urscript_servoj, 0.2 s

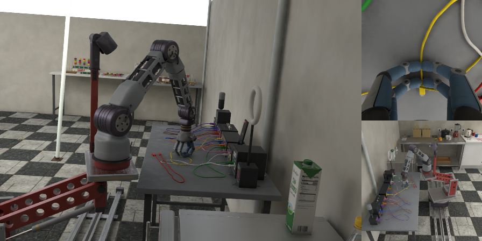R joints -33 40 113 0 27 -168, 713 277 800, 0 -1 -100, -93 -37 1, 0, tips 19 -7 132, 18 6 132, -18 8 131, -18 -9 131. Torso joints 389. Base. Camera 122 -1531 1420, 29 93 -21, 96 -28 7
servoj([-0.5817, 0.6946, 1.9800, -0.0066, 0.4734, -2.9357])
rq_move(255)
set_thumb([0.019, -0.007, 0.132])
set_index([0.018, 0.006, 0.132])
set_middle([-0.018, 0.008, 0.131])
set_ring([-0.018, -0.009, 0.131])
set_torso([0.389])
set_base([0.000, 0.000, 0.0000])

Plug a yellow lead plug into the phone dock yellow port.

servoj([-0.5806, 0.6962, 1.9806, -0.0056, 0.4714, -2.9331])
set_thumb([0.019, -0.001, 0.127])
set_index([0.018, -0.004, 0.126])
set_middle([-0.018, -0.001, 0.125])
set_ring([-0.018, 0.001, 0.125])
